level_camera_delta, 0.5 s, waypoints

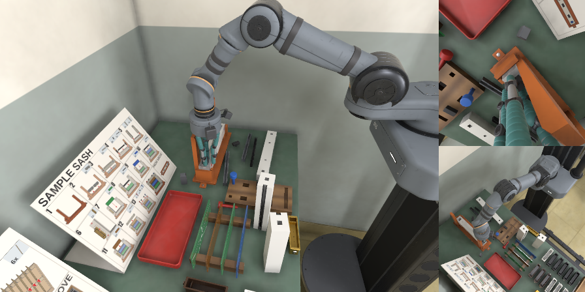R -59 624 679, 0 100 0, -98 0 22, 20. Base. Camera 1468, -2 64 77, 100 3 0

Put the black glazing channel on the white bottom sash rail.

R500500500500501500512 B500500500
